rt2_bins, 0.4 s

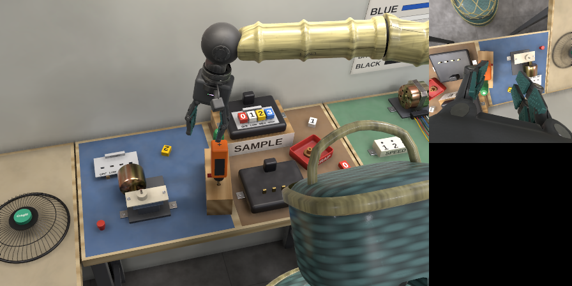R 660 17 1148, -2 16 -99, 48 87 13, 59. Camera -137 248 1950, 66 -21 -72, -29 -96 1

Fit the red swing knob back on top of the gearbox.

0 123 181 132 155 137 80 121
